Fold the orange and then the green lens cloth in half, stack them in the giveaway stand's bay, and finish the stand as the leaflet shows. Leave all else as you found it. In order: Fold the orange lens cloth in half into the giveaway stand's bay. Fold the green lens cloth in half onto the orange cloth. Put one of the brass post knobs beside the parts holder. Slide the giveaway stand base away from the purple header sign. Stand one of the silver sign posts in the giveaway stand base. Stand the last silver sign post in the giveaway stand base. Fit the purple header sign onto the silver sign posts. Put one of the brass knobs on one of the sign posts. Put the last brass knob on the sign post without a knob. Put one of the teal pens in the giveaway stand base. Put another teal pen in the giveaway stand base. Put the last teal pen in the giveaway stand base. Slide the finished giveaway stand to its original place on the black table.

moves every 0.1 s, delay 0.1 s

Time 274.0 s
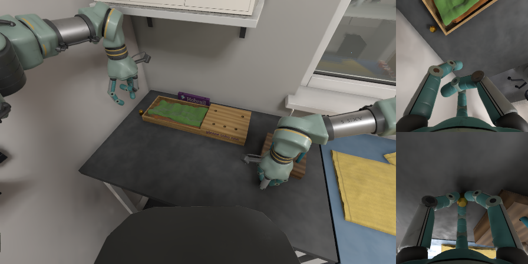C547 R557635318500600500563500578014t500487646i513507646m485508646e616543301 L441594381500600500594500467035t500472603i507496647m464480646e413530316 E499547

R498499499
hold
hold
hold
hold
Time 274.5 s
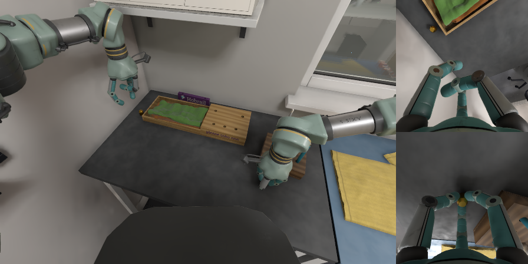C547 R556635318500600500563500578014t500487646i513507646m485508646e616543301 L441594381500600500594500467035t500472602i507496647m464480646e413530315 E499547

Rt500504499i495498498m505497498
Rt500499500i499500500m501500500
Rt500498500i501501500m499501500
Rt500497500i502501500m498501500
Rt500497500i503502500m497502500
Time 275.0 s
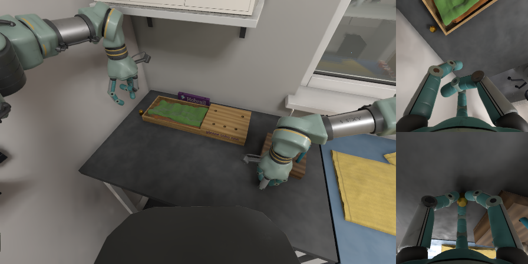C547 R556635318500600500563500578017t500485646i514508647m484509647e616543301 L441594381500600500594500467035t500472602i507496647m464480646e414530316 E499547

Rt500492500i507504500m493504500
Rt500492500i507504500m495503500
Rm497502500
Rt500497500
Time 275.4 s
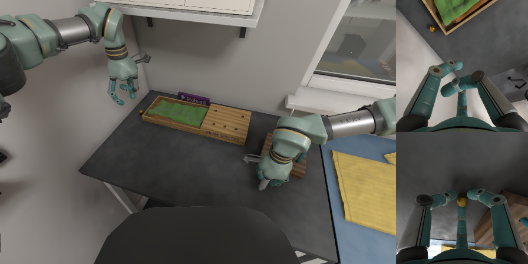C547 R556635318500600500563500578030t500478646i519511646m479512647e616543301 L441594381500600500594500467035t500472603i507496647m464480646e414530315 E499547

Ri501501500
hold
R500498499
R500495499
R500490499
R498482500
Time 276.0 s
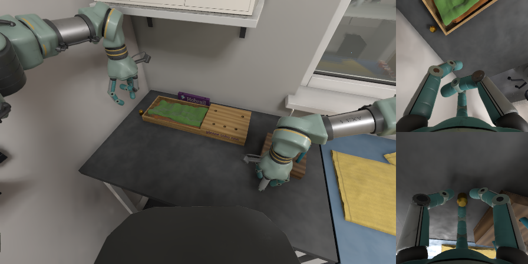C547 R556635318500600500563500578034t500475646i522512646m478512647e616543301 L441594381500600500594500467035t500472603i507496647m464480646e414530315 E499547

R496472501500501500500
R488468507500504500500
R477469515500507500500
R464476525500511500500
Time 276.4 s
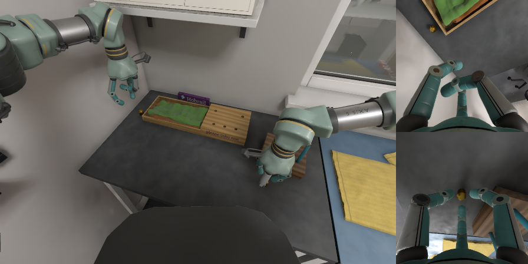C547 R555627319500600500564500577034t500475646i522512646m478512647e616538300 L441594381500600500594500467035t500472602i507496647m464480646e413530315 E499547

R453483533500515500500
R446489538500517500500
R443491540500518500500
R442491541500519500500
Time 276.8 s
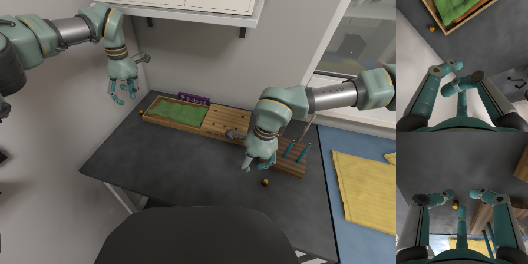C547 R542621329500600499574500567034t500475646i522512646m478512647e604536309 L441594381500600500594500467035t500472603i507496647m464480646e414530316 E499547

R442491541501519500500
R442492541501519500500
R442492541501518500500
R442492540501518501500
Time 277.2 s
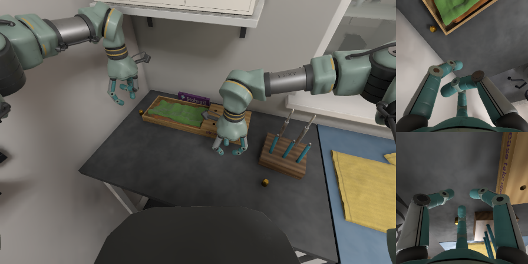C547 R523619343501600499587500549034t500475646i522512646m478512647e585536319 L441594381500600500594500467035t500472602i507496647m464480646e414530315 E499547

R442492540501518501500
R447493541501517501500
R455495541501516500500
R470499542501512500500
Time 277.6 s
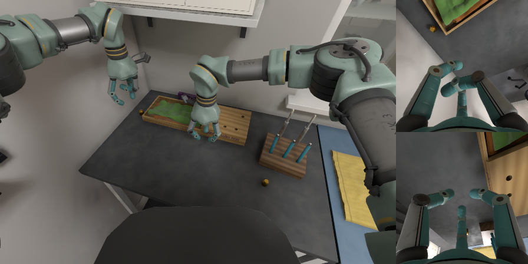C547 R504617357500600499595500531034t500475646i522512646m478512647e564539324 L441594381500600500594500467035t500472603i507496647m464480646e414530315 E499547

R486503542501508500500
R499506537
R505507529
R506504519
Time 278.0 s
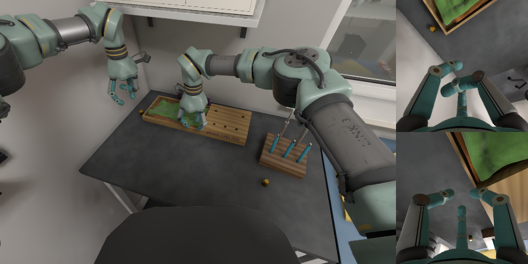C547 R497618371500600499598500520034t500475646i522512646m478512647e549543324 L441594381500600500594500467035t500472602i507496647m464480646e414530315 E499547

hold
hold
hold
R501499499
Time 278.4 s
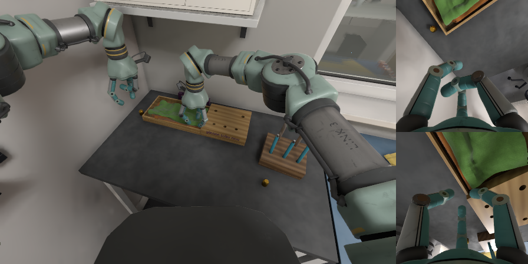C547 R498619376500600500598500519034t500475646i522512646m478512647e545545324 L441594381500600500594500467035t500472602i507496647m464480646e414530315 E499547

hold
hold
R502503498m501500500
R503508497500501501500t500506498i492496497m508495497
R504515496t500502500i498499500m502499500
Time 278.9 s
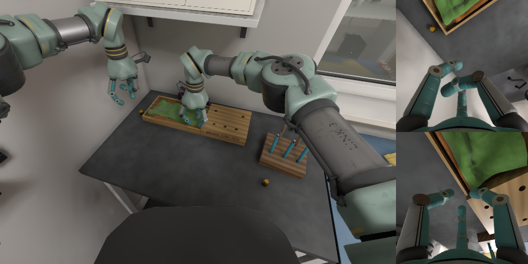C547 R498620376500600500598500519034t500475646i522512646m479512647e545546324 L441594381500600500594500467035t500472603i507496647m464480646e414530315 E499547

R504519496t500508497i489494496m511494495
R503523497t500498501i502501501m499501501
R502523498t500498501m497502501
R501520498
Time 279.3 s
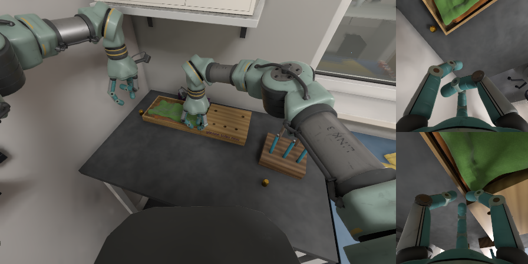C547 R499626375500600500598501519021t500479645i516509645m485509645e546549324 L441594381500600500594500467035t500472602i507496647m464480646e414530315 E499547

R500515498
R501508498
Ri501500501
hold
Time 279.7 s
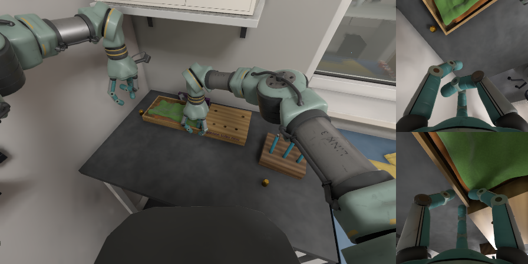C547 R499632375500600500598501519029t500477646i519511646m480512646e545553324 L441594381500600500594500467035t500472603i507496647m464480646e414530315 E499547

hold
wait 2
R502498498
R503498498
hold
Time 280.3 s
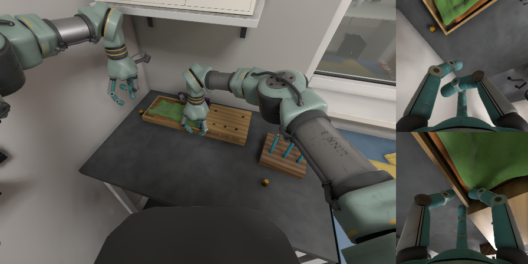C547 R499632375500600500598501519029t500477646i520511647m480512646e545554324 L441594381500600500594500467035t500472603i507496647m464480646e414530315 E499547

R502499498
hold
hold
hold
Rt500504500i496498500m503498500
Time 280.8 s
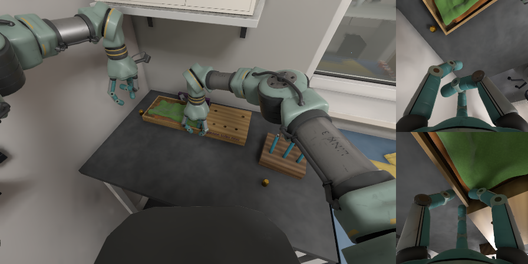C547 R499632375500600500598501519030t500477646i520511647m480512646e545554324 L441594381500600500594500467035t500472602i507496647m464480646e414530315 E499547

Ri495498500
Rt500505500i495498500m503498500
Rt500505500i495498500m503498500
Rt500504500i495497500m503498500
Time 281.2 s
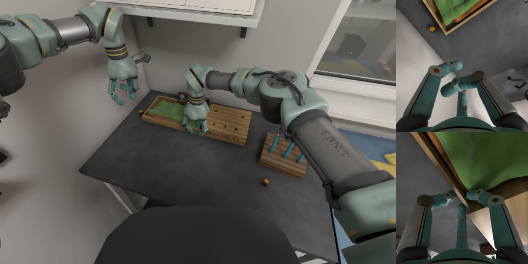C547 R499632375500600500598501519021t500482646i516509647m483510646e545554324 L441594381500600500594500467035t500472602i507496647m464480646e414530315 E499547

Rt500505500i495497500m504498500
Rt500505500i495497499m504498500
Rt500505500i495497499m504498500
Rt500505500i499500499m504498500
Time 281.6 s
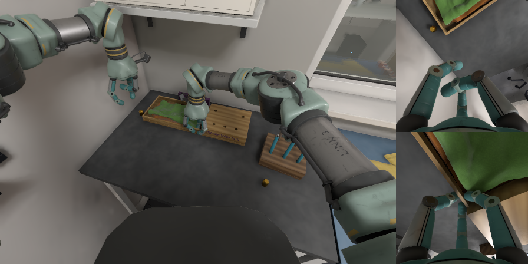C547 R499632375500600500598501519012t500487647i512507647m487508646e545554324 L441594381500600500594500467035t500472603i507496647m464480646e414530315 E499547

Rt500506499m504498500
Rt500507499m499500500
Rt500507499m499501500
Rt500507499
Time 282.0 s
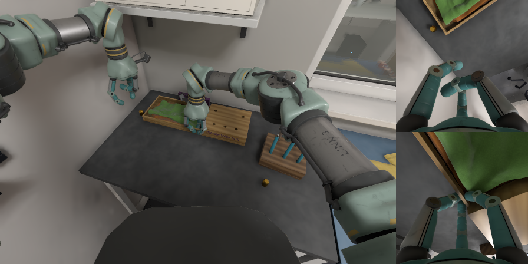C547 R499632375499600500598501519009t500490648i512508647m489506647e545554324 L441594381500600500594500467035t500472602i507496647m464480646e414530315 E499547

Rt500508499i499499500
Rt500508499
Rt500515491i484490490m515491491
Rt500527480i469481476m530482477
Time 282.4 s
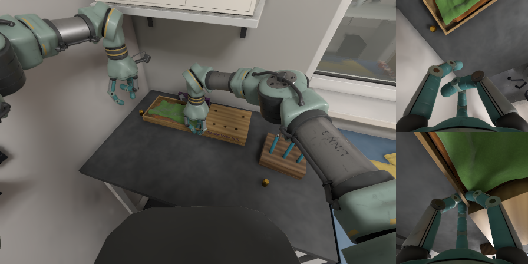C547 R499632375499600499598501519008t500494649i513508648m488507647e545554324 L441594381500600500594500467035t500472603i507496647m464480646e414530315 E499547

Rt500535471i460476462m537479465
Rt500534473m532482469
hold
Ri462477464
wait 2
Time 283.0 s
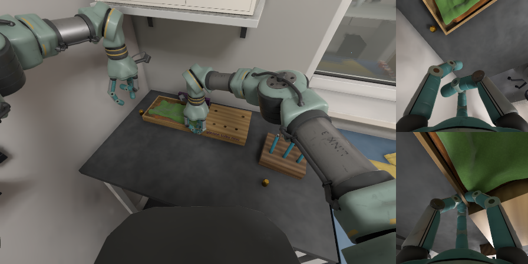C547 R499632375499600499598501519000t500495647i511507646m495502643e545554324 L441594381500600500594500467035t500472603i507496647m464480646e414530315 E499547

hold
R503497497
R502497493
R501497486
R499497476
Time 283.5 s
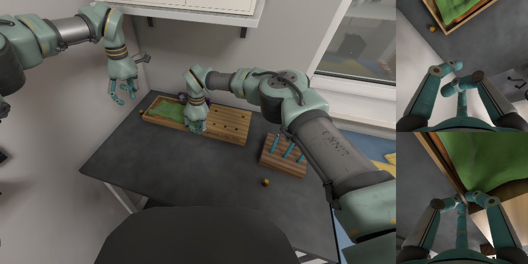C547 R499632375499600500598501519000t500495647i511507646m495502643e546553324 L441594381500600500594500467035t500472602i507496647m464480646e414530315 E499547

R496497465
R494498456
R491498450499500500500
R490498447i460477462
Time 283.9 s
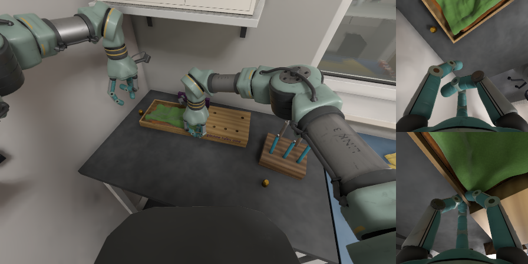C547 R501632370500600501598500518000t500497647i513507647m496504643e554551326 L443595383500600499594500467035t500472603i507496647m464480646e415530317 E499547

R489498445
R489499445
R489499444
R489499444
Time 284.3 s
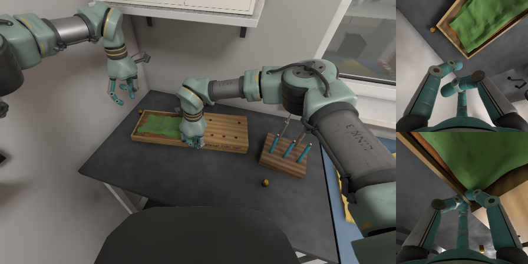C547 R498632356500600502598500518000t500498646i514506648m497506643e559548326 L443595383500600500594500467035t500472602i507496647m464480646e415530317 E499547

R489499443t500530475
R489499444
R488499444
R489499445
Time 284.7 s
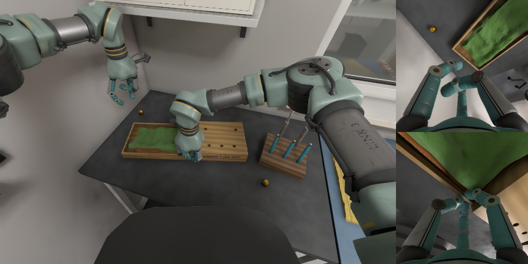C547 R496632341500600502598500518000t500499646i515505648m498507643e560547326 L443595383500600500594500467035t500472603i507496647m464480646e415530317 E499547

R489499449
R491499455
R493499464
R495499473
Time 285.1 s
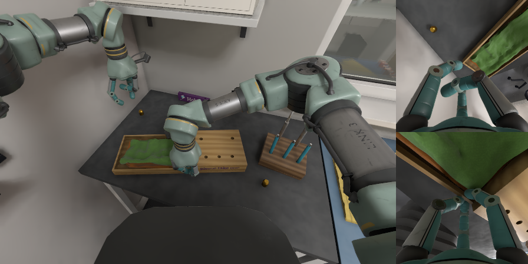C547 R493632328500600501598500518000t500499646i515505648m498507642e558547326 L443595383500600500594500467035t500472603i507496647m464480646e415530317 E499547

hold
R497499486
hold
hold
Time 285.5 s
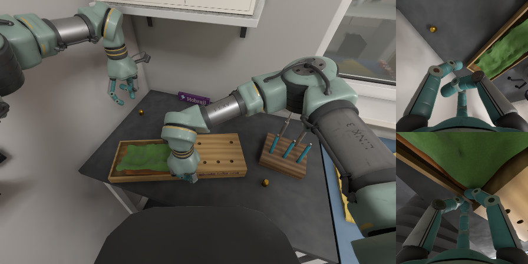C547 R492632323500600501598500518000t500499646i515504648m498507642e557547327 L443595383500600500594500467035t500472602i507496647m464480646e415530317 E499547

hold
hold
hold
hold
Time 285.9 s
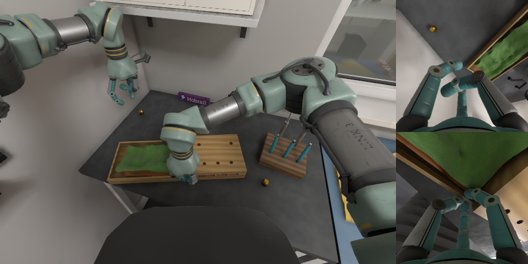C547 R492632322500600501598500518000t500499646i515504648m498507642e557548327 L443595383500600500594500467035t500472603i507496647m464480646e416530318 E499547

R499499494
R498499492
R497499489
R496499485
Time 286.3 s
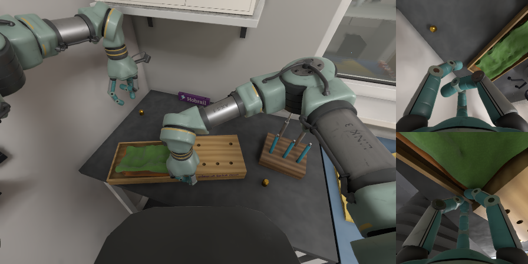C547 R489632319500600501598500518000t500499646i515504648m498507642e555547325 L441594381500600500594500467035t500472602i507496647m464480646e414530315 E499547

R496499484
R496499484
hold
hold
